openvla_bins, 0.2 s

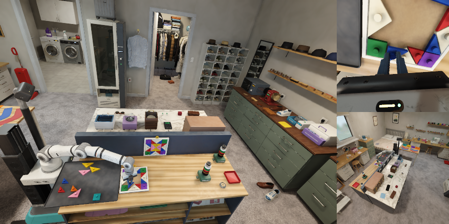R -314 580 1261, -8 89 46, 86 -17 48, 14. Base. Camera 1255, 13 -84 -53

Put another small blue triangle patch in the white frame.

127 134 133 128 129 128 0 128 128 128
